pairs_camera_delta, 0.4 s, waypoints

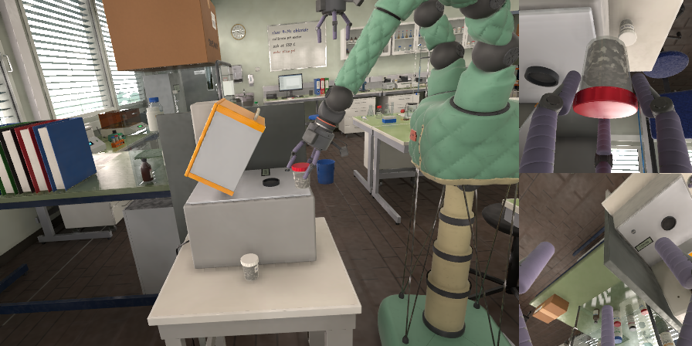R 269 -476 1088, 9 95 31, -18 32 -93, 102. L 129 -10 953, -41 85 34, 35 49 -80, 59. Camera 646, -9 -95 -31

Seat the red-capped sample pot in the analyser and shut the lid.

R: position x=+1 y=+0 z=+0 rotation rx=-0.1 ry=+0.0 rz=+0.1 grip=+1 | L: position x=-68 y=-23 z=+98 rotation rx=-0.4 ry=-5.4 rz=-1.5 grip=-6
